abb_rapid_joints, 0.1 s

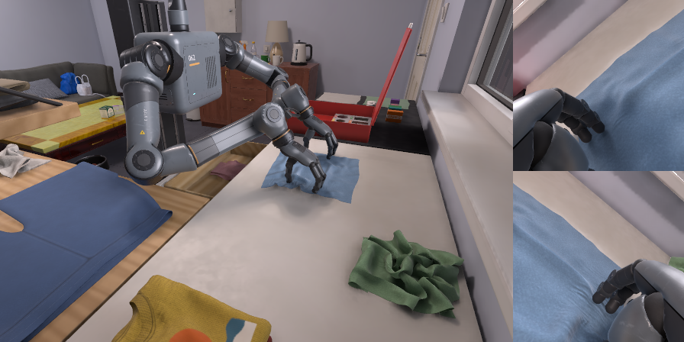R joints 16 40 -38 122 12 -81 54, 533 -147 776, 2 1 -100, 100 -2 2, 68, tips 18 4 123, 27 89 125, 6 89 124, -16 89 121. L joints 42 52 -66 121 21 -75 78, 536 82 776, 2 -1 -100, -100 4 -2, 67, tips 18 -5 123, 27 -88 125, 6 -89 125, -16 -89 121. Torso joints 552. Base. Camera 670 -877 1199, -32 82 -47, 93 37 0
T_ROB_R: MoveAbsJ [16.1,39.8,-37.8,121.6,12.3,-80.7,54.4], vmax, fine, tool0;
T_ROB_R: g_MoveTo 68.3;
T_ROB_R: Set_thumb [17.8,3.8,123.4];
T_ROB_R: Set_index [27.4,88.7,124.8];
T_ROB_R: Set_middle [5.6,88.5,124.5];
T_ROB_R: Set_ring [-16.4,89.0,121.1];
T_ROB_L: MoveAbsJ [42.0,52.0,-65.8,120.8,21.3,-75.2,78.0], vmax, fine, tool0;
T_ROB_L: g_MoveTo 66.9;
T_ROB_L: Set_thumb [17.8,-5.0,123.5];
T_ROB_L: Set_index [27.3,-88.2,125.2];
T_ROB_L: Set_middle [5.6,-88.5,124.8];
T_ROB_L: Set_ring [-16.3,-88.6,121.0];
Set_torso [552.2];
Set_base [0.0,0.0,0.0];

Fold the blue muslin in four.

T_ROB_R: MoveAbsJ [15.9,39.7,-38.1,121.0,12.0,-80.1,54.5], vmax, fine, tool0;
T_ROB_R: g_MoveTo 68.2;
T_ROB_R: Set_thumb [18.2,3.9,123.5];
T_ROB_R: Set_index [27.8,88.8,124.8];
T_ROB_R: Set_middle [5.6,88.7,124.7];
T_ROB_R: Set_ring [-16.8,89.2,121.2];
T_ROB_L: MoveAbsJ [41.7,51.6,-66.2,120.1,20.7,-74.8,78.3], vmax, fine, tool0;
T_ROB_L: g_MoveTo 67.4;
T_ROB_L: Set_thumb [18.9,-5.3,123.8];
T_ROB_L: Set_index [27.7,-88.4,125.2];
T_ROB_L: Set_middle [5.6,-89.5,124.7];
T_ROB_L: Set_ring [-16.7,-88.8,121.0];
